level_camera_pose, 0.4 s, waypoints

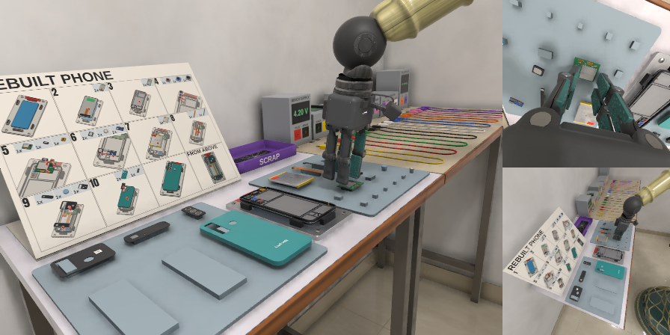R 162 215 650, -10 99 10, -70 0 -72, 32. Camera 1140, -2 29 96, 100 7 0
R540554412490599510430500428032

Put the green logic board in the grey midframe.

R541556413490599510430500429032
